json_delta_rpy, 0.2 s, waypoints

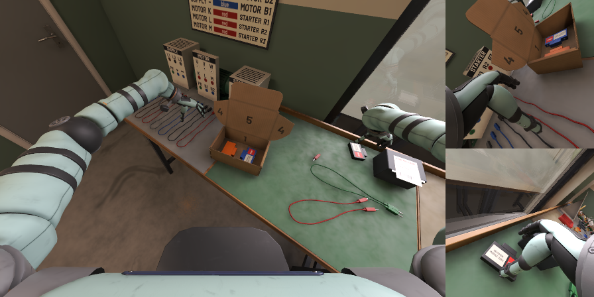R 508 -640 924, 18 -5 -98, -24 -97 0, 76, tips 12 -5 104, 18 83 106, 3 83 105. L 614 134 977, 0 0 -100, -34 94 0, 81, tips 13 10 103, 17 -89 104, 3 -89 105. Base. Head 0 50. Camera 101 -2 1435, 59 0 -80, 0 -100 0

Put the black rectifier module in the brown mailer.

{"right": {"position": {"x": 0.7, "y": 0.5, "z": -0.3}, "thumb": {"thumb_x": 0.1, "thumb_y": 0.0, "thumb_z": 0.0}, "index": {"index_x": 0.0, "index_y": -0.3, "index_z": 0.0}}, "left": {"position": {"x": -0.1, "y": 0.3, "z": 0.0}, "thumb": {"thumb_x": 0.0, "thumb_y": -0.3, "thumb_z": 0.5}, "index": {"index_x": 0.1, "index_y": -0.9, "index_z": 0.0}, "middle": {"middle_x": 0.2, "middle_y": 0.4, "middle_z": 0.2}}, "base": {"forward": 0.0, "left": -0.2, "turn_left": 0.0}}
